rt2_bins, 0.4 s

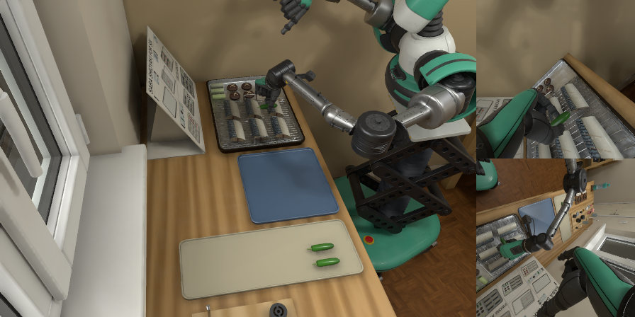R 535 33 420, 70 -22 -68, -16 88 -44, 72, tips 15 -12 123, 15 105 124, 6 43 74, -10 40 66, -21 40 59. L 548 11 89, 10 0 -99, -14 99 -1, 6, tips 16 -32 124, 16 -60 126, 7 -45 63, -10 -43 56, -22 -42 51. Base. Camera 669 1104 890, -1 -72 -70, -100 1 0

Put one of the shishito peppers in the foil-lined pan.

0 128 128 128 128 128 128 65 128 128 128 128 128 128 128 128 128 128 128 128 128 128 128 125 52 128 120 127 128 255 128 128 128 128 128 128 128 128 128 128 128 128 128 128 128 128 128 128
